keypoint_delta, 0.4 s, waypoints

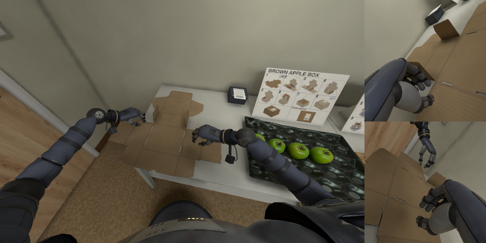R 77 527 310, -34 93 17, -82 -38 43, 16, tips 15 31 124, 22 62 126, 4 62 125, -13 63 122, -28 65 109. L -239 544 447, 23 95 21, -75 31 -58, 16, tips 15 -32 124, 21 -62 125, 4 -62 125, -12 -63 121, -28 -65 109. Camera 608, 0 77 64, 100 0 0

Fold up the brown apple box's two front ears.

R497535450500502487487499478t500499501i499500499m500500500l500500500 L485519557507499509505491521t500500500i500500500l500500500
